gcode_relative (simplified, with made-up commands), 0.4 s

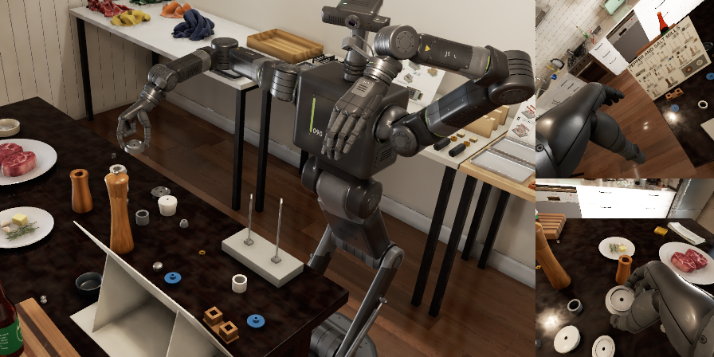R 421 -461 187, 25 43 -87, 87 -50 1, 35, tips 15 12 125, 15 81 125, 6 45 63, -10 43 56, -22 42 51. L 397 276 492, 0 0 -100, -100 0 0, 96, tips 15 12 123, 21 -106 124, 4 -106 125, -13 -107 122, -28 -104 102. Base. Camera 1318 893 1056, -64 -57 -52, -69 72 7

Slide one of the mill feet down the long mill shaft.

T1 G91 G1 X-0.7 Y48.5 Z11.5 A0.2 B0.2 C9.9 S20.2
T2 G91 G1 X0.6 Y0.6 Z-0.3
